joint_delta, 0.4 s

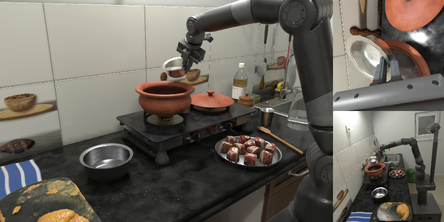R joints -33 13 -33 90 -8 47 -100, 687 2 339, 53 -21 -82, -83 -32 -45, 11. Camera -208 766 551, 76 -56 -33, -59 -81 0

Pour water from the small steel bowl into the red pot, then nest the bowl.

R437502470521360482583489
